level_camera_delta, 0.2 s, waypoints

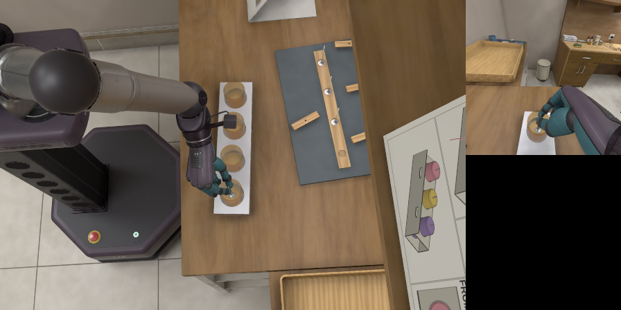R -103 1113 303, 45 87 -18, -33 -3 -94, 0, tips 15 40 124, 16 54 125, 7 44 70, -10 41 63, -21 40 56. Base. Camera 2010, -8 94 32, 100 8 0

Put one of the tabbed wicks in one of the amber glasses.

R500505500500500500500t500502499i500497499m500500500r500500500l500500500 B500500500
